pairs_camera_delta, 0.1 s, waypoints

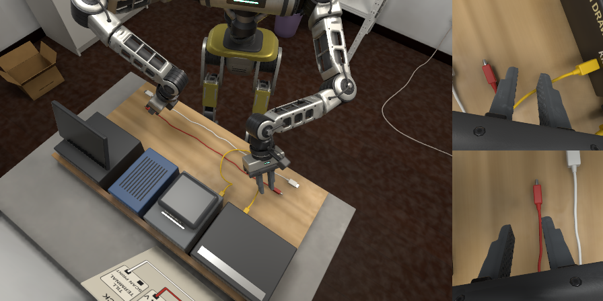R -246 -151 998, -48 22 85, 47 -76 46, 32. L 121 111 866, 15 83 53, -92 31 -22, 23. Base. Camera 889, 5 -49 -87

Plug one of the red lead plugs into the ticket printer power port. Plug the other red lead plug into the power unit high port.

R: position x=-26 y=-18 z=+27 rotation rx=+0.2 ry=+3.1 rz=+6.3 | L: position x=+16 y=-14 z=+11 rotation rx=+0.9 ry=-10.0 rz=-17.7 | base forward=+0 left=+0 turn_left=+0.0
